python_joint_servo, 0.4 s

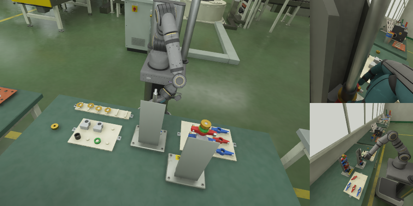R joints -2 34 22 111 98 -55 -10, 533 42 136, 46 4 -89, 17 -98 4, 23, tips 13 15 104, 12 63 105, 5 36 62. Torso joints 536. Base. Camera 1080 92 721, -75 -6 -66, -17 98 10
arm.servo_j([-0.030, 0.595, 0.377, 1.934, 1.716, -0.958, -0.181])
arm.gripper.move(0.023)
arm.move_thumb(0.013, 0.015, 0.104)
arm.move_index(0.012, 0.063, 0.105)
arm.move_middle(0.005, 0.036, 0.062)
torso.move(0.536)
base.move(0.000, 0.000, 0.000)

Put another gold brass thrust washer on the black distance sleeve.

arm.servo_j([0.061, 0.489, 0.295, 2.195, 1.628, -0.881, 0.033])
arm.move_thumb(0.013, 0.014, 0.104)
